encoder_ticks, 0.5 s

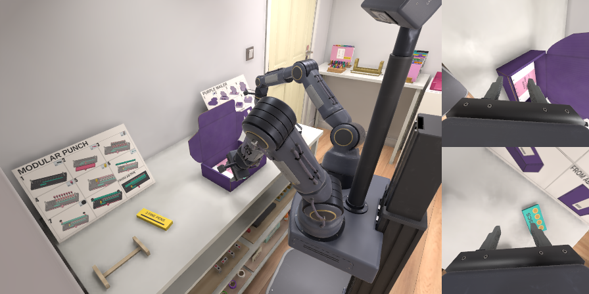R joints 11 46 -25 60 6 61 -60, 590 -451 926, 15 3 -99, 50 -86 5, 64. L joints 19 21 34 133 71 -18 -15, 436 110 946, 56 -29 -78, 65 -44 62, 53. Torso joints 510. Base. Camera -8 797 1594, 49 -69 -54, -84 -54 -6
2170,2570,1762,2727,2119,2743,1362,64,2265,2290,2430,3566,2851,1848,1881,53,510,0,0,2048

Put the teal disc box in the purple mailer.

2294,2787,1795,2326,2082,2980,1180,64,2580,2188,2464,3528,2463,2120,1865,53,510,0,0,2048
